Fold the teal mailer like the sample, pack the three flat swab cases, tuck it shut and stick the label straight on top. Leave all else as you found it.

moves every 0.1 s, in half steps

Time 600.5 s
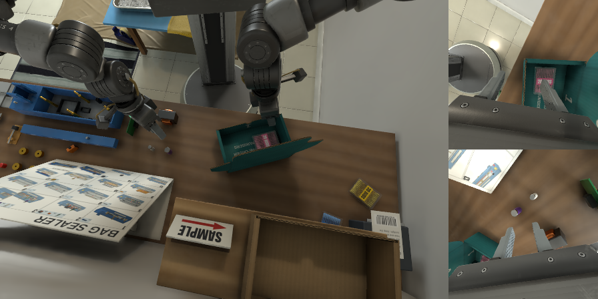C575 R445647303520595476425530559037e373565326 L532646319526597502507500400070e563544329

hold
hold
L533490489498520502465
L567476475497542505460
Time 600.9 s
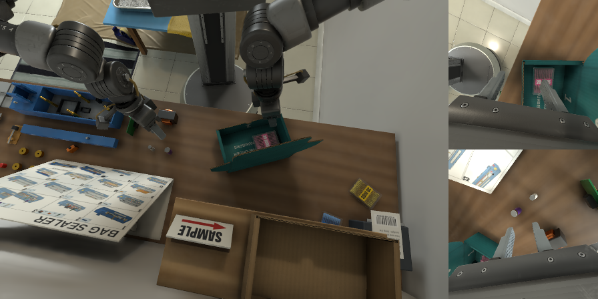C575 R444647303520595476425530559037e373565326 L535645317525597499499499400068e565544329

L599466460494564507460
L608464452493578505460
L610464444492588500460e620480562
L603464438490592498468
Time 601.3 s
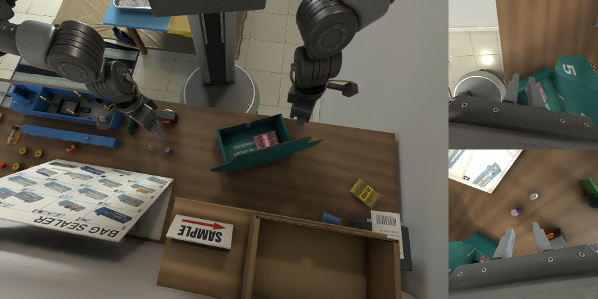C575 R445647303520595476425530559037e373565326 L555639308518597484450495414010e587539339

L594468432487594493500e615516563
L589474427486594489500e608532560
L583480419483596484500e592552548
L569486415482594480500e573548540
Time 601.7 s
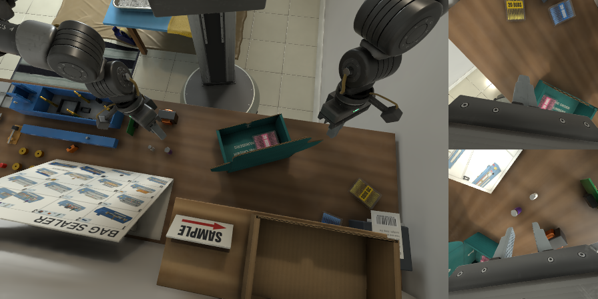C575 R445647303520595476425530559037e373565326 L572634293509594467409494460000e608544350

L557492406481594475500e555548528
L544498399478594471500e538550514
L528506396477592466500
L515514393475588462500
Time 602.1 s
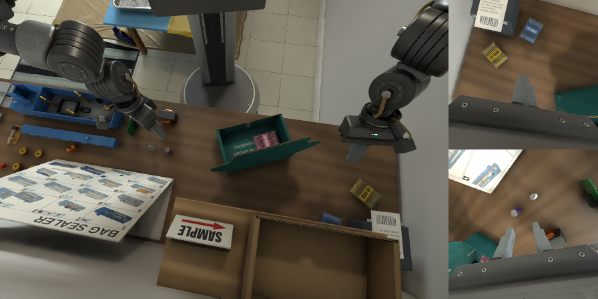C575 R445647303520595476425530559037e373565326 L580634274501587451403512519000e616553354

L501522392474586460500
L488528391472586457500e485550466
L478534393471582455500
L472540394472580451500e465556452
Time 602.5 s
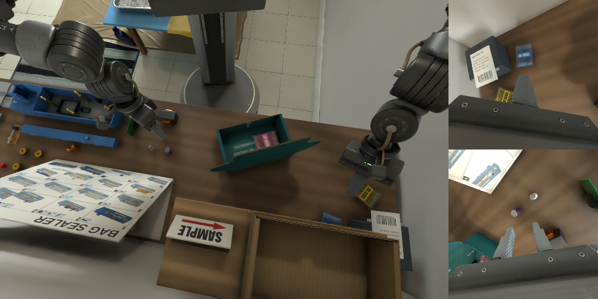C575 R445647303520595476425530559037e373565326 L579639254494578438433543561000e613561348

L464546392470576449500e452556445
L458552391470574447500e441562440
L455560392472570447500e433576441
L457564397474564449500
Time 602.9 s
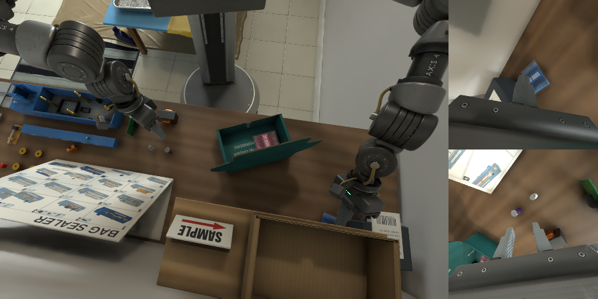C575 R444647303520595476425530559037e373565326 L572649233488570429487570571000e603573337

L463562416480550459500
L472548441486536470500
R500500502 L480530469491520484500
L488512489
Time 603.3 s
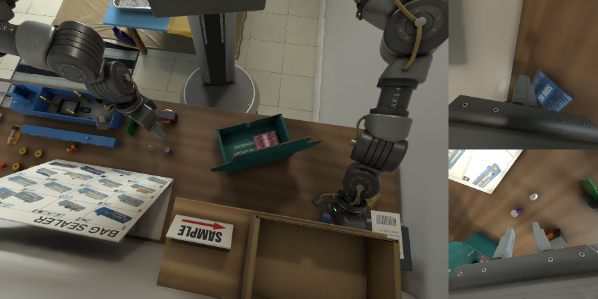C575 R444647303520595476425530559037e373565326 L568658223485566426514575564000e591584330

hold
hold
hold
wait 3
L498500500
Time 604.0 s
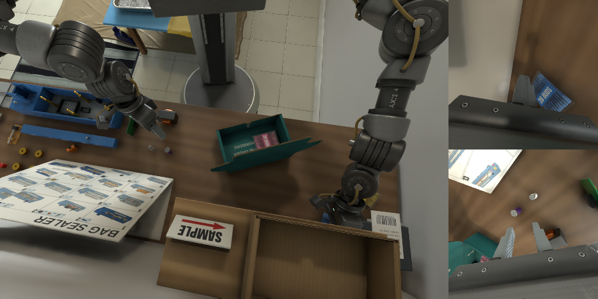C575 R445647303520595476425530559037e373565326 L568658223484565426514576564000e590584330

hold
hold
hold
L497518485
L494536470
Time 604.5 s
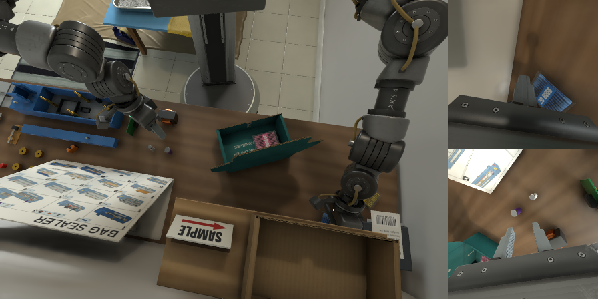C575 R445647303520595476425530559037e373565326 L568658222484565426513576564000e589585329

L491544467
L493532474
L498516489
L501504504
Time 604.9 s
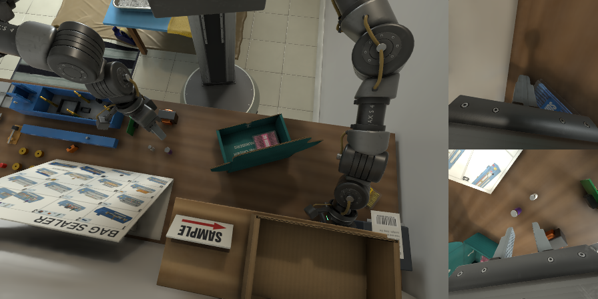C575 R444648303520595476425530559037e373565326 L566665217484566426514575564000e581594326

L504500519
L503500533
L505500546
L506500557
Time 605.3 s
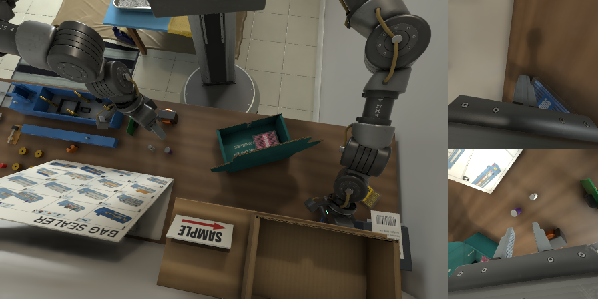C575 R445647303520595476425530559037e373565326 L567665221485565426514576564000e588590329

L508502559
L505504560
L506504559
L506506559
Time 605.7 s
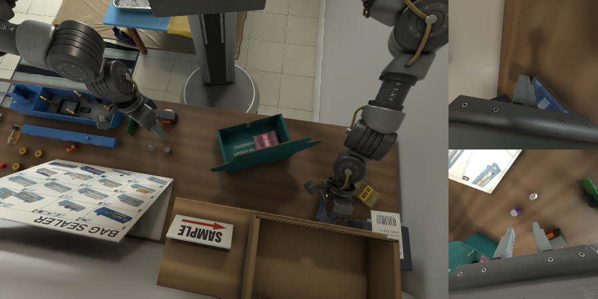C575 R444647303520595476425530559037e373565326 L568664233485565425514576563000e599585334

L506506550
L504506540
hold
L502504502
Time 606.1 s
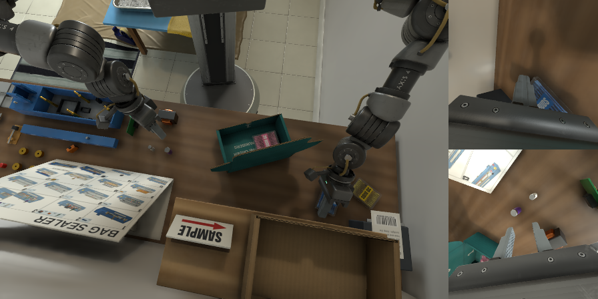C575 R444647303520595476425530559037e373565326 L569664241485565425514576563000e604583338

L500484492
L499464487
L498462489
hold
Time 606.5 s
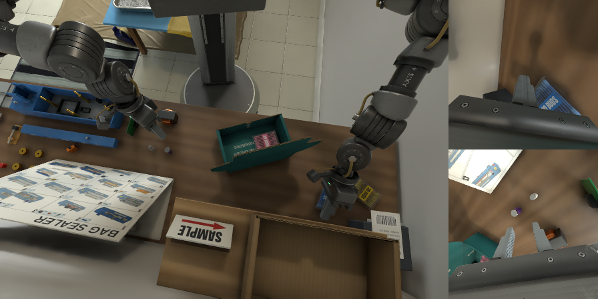C575 R445647303520595476425530559037e373565326 L569660239484565426514576564000e604580338

hold
hold
hold
hold
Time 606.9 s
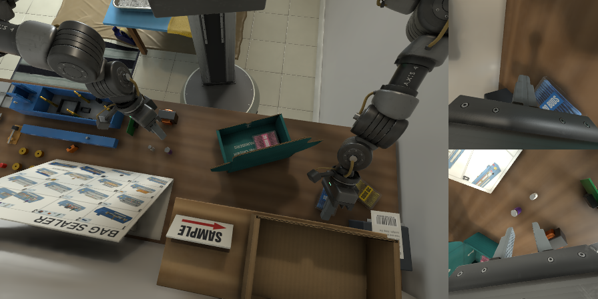C575 R445647303520595476425530559037e373565326 L569659239484565426514576564000e604580338

L500498500
L502498500
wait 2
L500500500
hold
L500500502503498503500
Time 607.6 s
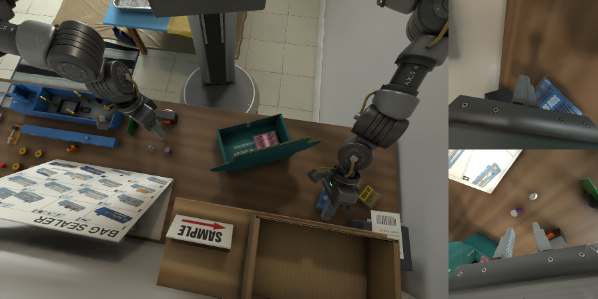C575 R445647303520595476425530559037e373565326 L569659239484565426514576564000e604580338

L504496511517486516500
L508490522534470532510
L512488529546450545507
L514490532552436552532
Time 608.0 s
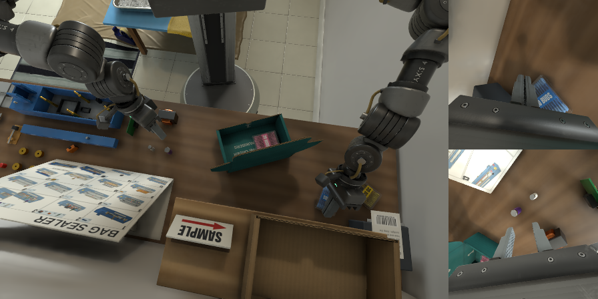C575 R445647303520595476425530559037e373565326 L570658242484575436489563577009e604577338

L516492530555424551500
L517492528555418547540
L518494528555414538540
L520494529553416532540
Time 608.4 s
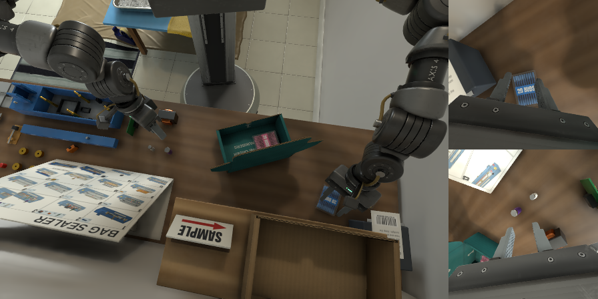C575 R445647303520595476425530559037e373565326 L574656248486590459433522571054e599576335

L521494527545434520535
L517494524534454511500
L511496515520478504500
hold
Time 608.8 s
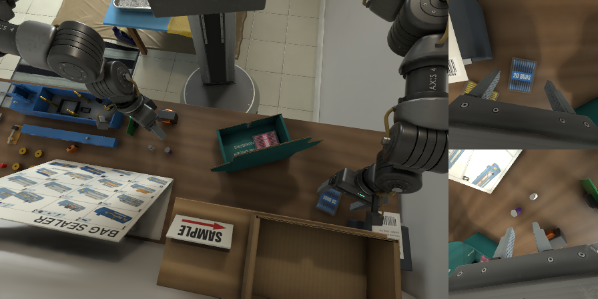C575 R444647303520595476425530559037e373565326 L577655253487596477412500547089e590575330

hold
hold
L499528496500496500500
L496554491500494500496
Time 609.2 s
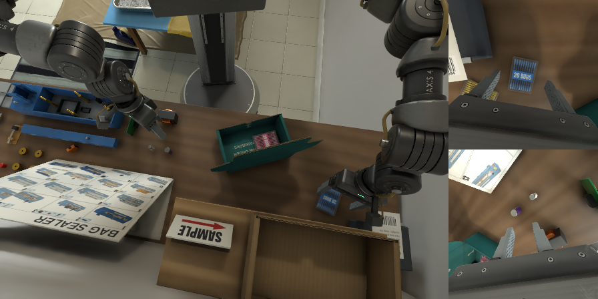C575 R445647303520595476425530559037e373565326 L577656252488597477411500546089e589576329

L494564489
L497548487
L497526493498500500496
L498510498
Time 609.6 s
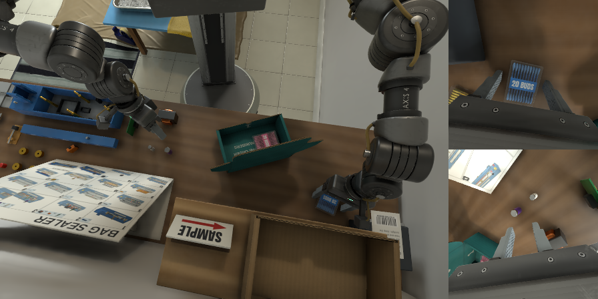C575 R444648303520595476425530559037e373565326 L576667250488597477410500544081e585583327

L500500500500500500496
L500500500500500500500
L500500500500500500496
hold
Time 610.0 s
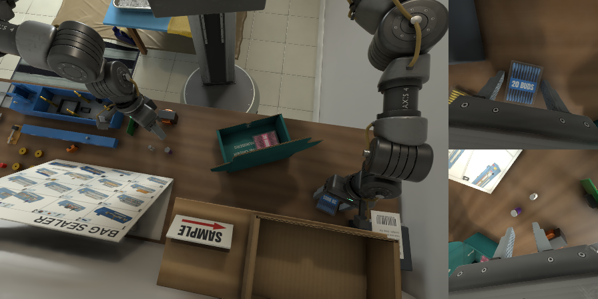C575 R445648303520595476425530559037e373565326 L576667250488597477410500544073e585583327

L500498500500500500496
hold
L500500500500500500496
L500500500
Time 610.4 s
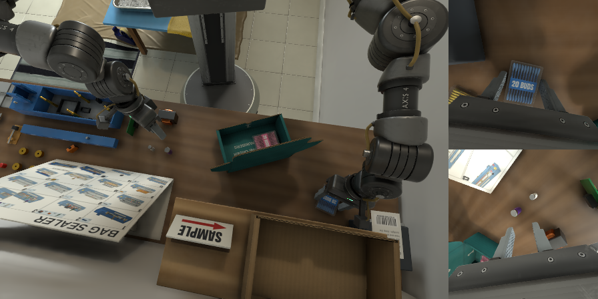C575 R445647303520595476425530559037e373565326 L576667250488597477410500544065e585583327

L500500500500500500496
hold
L500498500500500500496
hold
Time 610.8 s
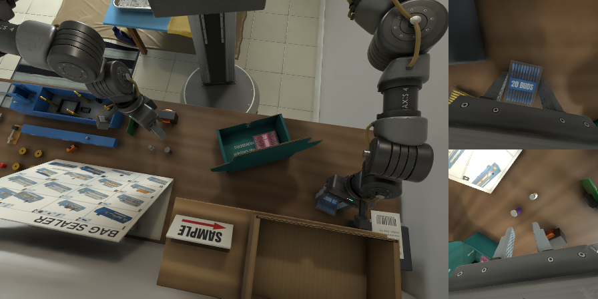C575 R445647303520595476425530559037e373565326 L576666250488597477410500544059e584583327

L500500500500500500496
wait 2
L501496504
L506484522500496502500
L511466545501492504500
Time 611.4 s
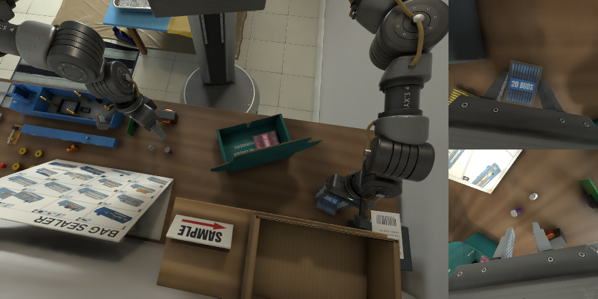C575 R444648303520595476425530559037e373565326 L576666251489597477410500544059e587582328

L515450581503490507500
L515440610503492507500e626452582
L514438628501500504500
L505440630502510502500
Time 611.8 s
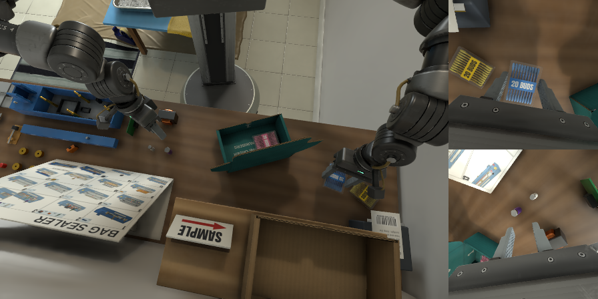C575 R445647303520595476425530559037e373565326 L579655270487596476408497539059e609574342

L494446632502518498500
L484448632503524497500
L466450630503528495500
L449454624501532494500e529470545
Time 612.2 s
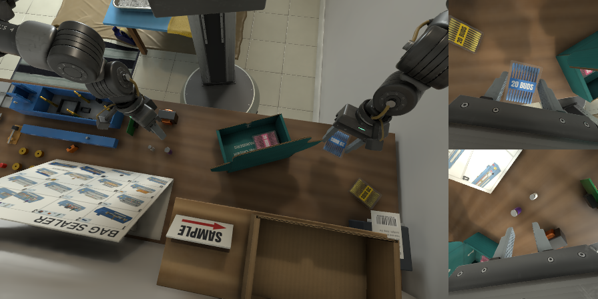C575 R445647303520595476425530559037e373565326 L577645295485596478414499551059e623569357

L421462610501536494500e505466515
L397472589501538494500
L375484557502542492500
L361494528502542492500
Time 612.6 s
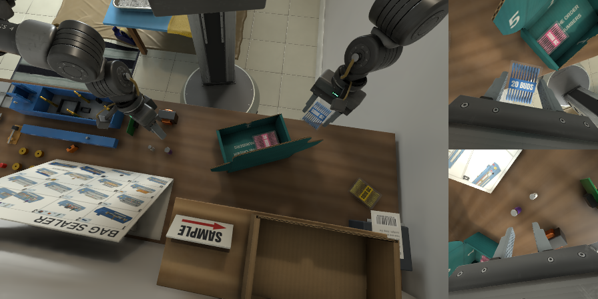C575 R445647303520595476425530559037e373565326 L560639312485597481429503570059e621563356

L357504498503542495500
L358512478502542498500e389490407
L365518461500542500500
L370522450500540502500
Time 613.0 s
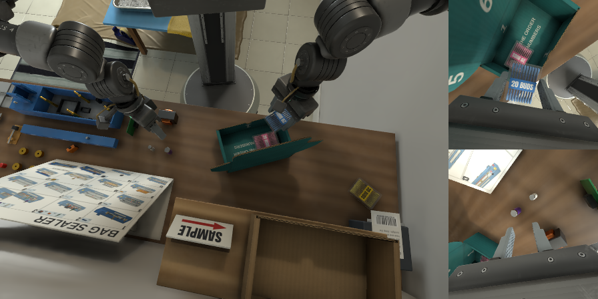C575 R444648303520595476425530559037e373565326 L533641309483598487452504587059e600560338

L376524441501536506500
L381524436502534509500
L404520443502526509500
L432516457501518506500
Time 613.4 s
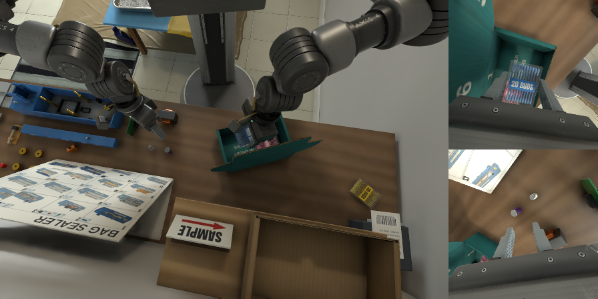C575 R445647303520595476425530559037e373565326 L512645299478597492470501596059e581565327

L466508476
L490504490499504504500
L500500498
hold
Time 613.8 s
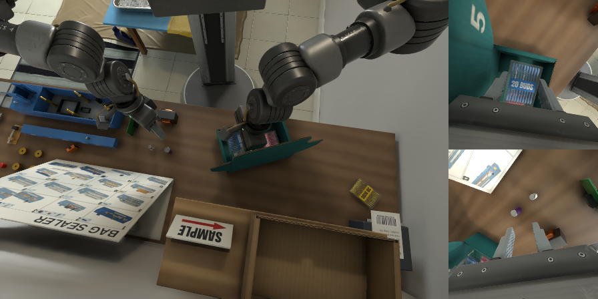C575 R444647303520595476425530559037e373565326 L506647295475597494476500597059e577567326

hold
L500532498
L502566498
L502588498500498500500
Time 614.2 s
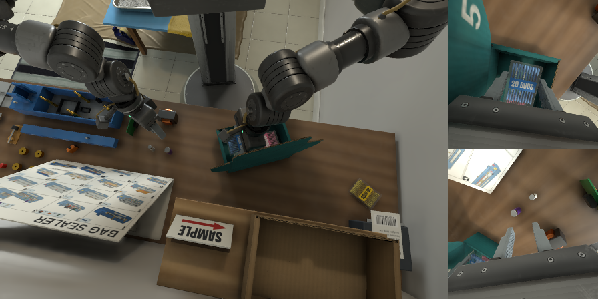C575 R444647303520595476425530559037e373565326 L506652295475597494476500597059e577570325

L502584498
L500562500e493536496
L500540502498500500513
L500516502
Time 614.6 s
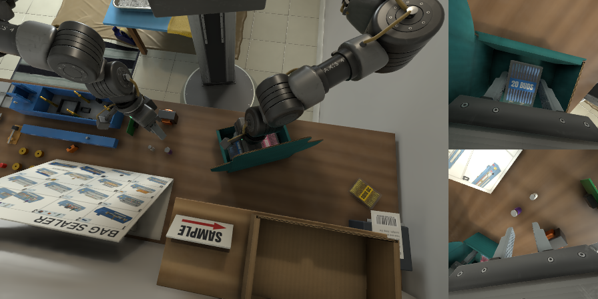C575 R445648303520595476425530559037e373565326 L506665294475597494475500597061e576578324

hold
hold
hold
hold
